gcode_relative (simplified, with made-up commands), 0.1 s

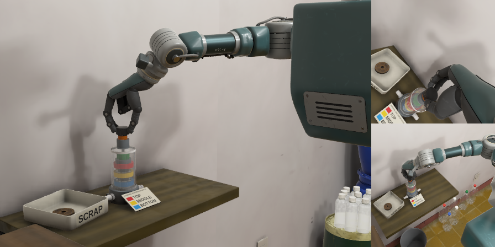R 589 93 183, 3 1 -100, 90 44 4, 24, tips 15 28 124, 24 67 125, 6 68 125, -10 43 56, -22 42 51. Base. Camera -334 798 412, 70 -69 -19, -70 -71 0

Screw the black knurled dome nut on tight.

G91 G1 X0.2 Y0.5 Z0.0 A-0.1 B-0.1 C-11.6 S9.5
